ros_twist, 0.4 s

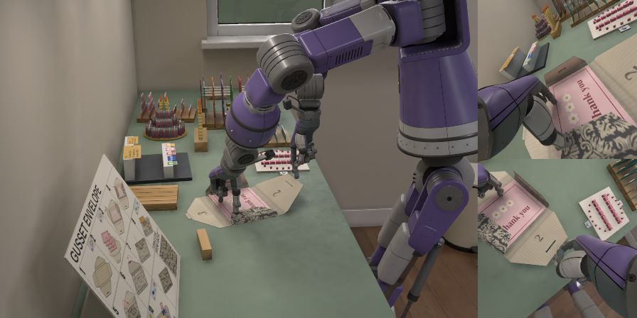R 255 31 97, -40 46 -79, 51 -61 -61, 0, tips 33 78 94, 26 109 122, 5 40 64, -10 38 59. L 458 139 23, -1 1 -100, -68 74 2, 45, tips 16 -6 125, 15 -89 126, 6 -44 74, -10 -40 66. Base. Camera 104 1533 730, 21 -90 -37, -97 -22 -1

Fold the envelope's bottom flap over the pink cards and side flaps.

right_twist: {linear: {x: 0.043, y: 0.029, z: 0.091}, angular: {x: -0.01, y: -0.01, z: 0.06}}
right_gripper: {position: 0.000}
right_thumb: {thumb_x: 0.000, thumb_y: 0.000, thumb_z: 0.000}
right_index: {index_x: 0.008, index_y: 0.002, index_z: -0.002}
right_middle: {middle_x: 0.000, middle_y: 0.000, middle_z: 0.000}
right_ring: {ring_x: 0.000, ring_y: 0.000, ring_z: 0.000}
left_twist: {linear: {x: 0.001, y: 0.000, z: -0.001}, angular: {x: 0.01, y: 0.00, z: 0.00}}
left_gripper: {position: 0.049}
left_thumb: {thumb_x: 0.002, thumb_y: 0.003, thumb_z: 0.001}
left_index: {index_x: 0.000, index_y: 0.000, index_z: -0.002}
left_middle: {middle_x: 0.000, middle_y: 0.000, middle_z: 0.000}
left_ring: {ring_x: 0.000, ring_y: 0.000, ring_z: 0.000}
cmd_vel: {linear: {x: 0.000, y: 0.000}, angular: {z: 0.000}}
